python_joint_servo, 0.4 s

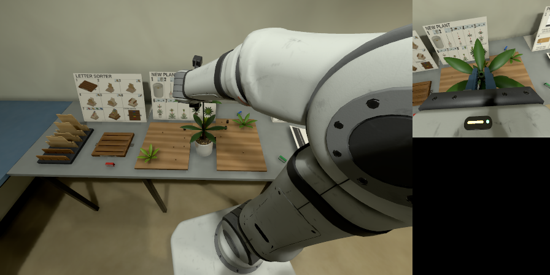R joints -15 -10 132 116 -30 86, 513 19 375, 71 -27 -64, -36 -93 -1, 15. Torso joints 485. Base. Camera -1 129 739, 63 -17 -75, -26 -97 0
arm.servo_j([-0.266, -0.170, 2.296, 2.026, -0.528, 1.503])
arm.gripper.move(0.015)
torso.move(0.485)
base.move(0.000, 0.000, 0.000)

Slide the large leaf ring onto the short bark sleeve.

arm.servo_j([-0.180, -0.106, 2.256, 1.989, -0.458, 1.489])
arm.gripper.move(0.000)
